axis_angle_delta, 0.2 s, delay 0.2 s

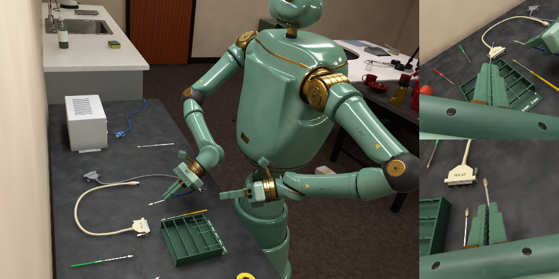R 461 78 55, 78 16 -60, 18 -98 -3, 3. L 346 259 177, 86 -40 -32, -51 -70 -50, 0. Camera 760 968 816, -38 -79 -49, -92 37 11

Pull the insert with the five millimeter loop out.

right position: 0.0 0.0 -3.9; rotation: -0.03 0.04 -1.00 0.5; gripper: 0.0
left position: -0.1 0.4 -3.2; rotation: -0.47 0.43 0.77 17.6
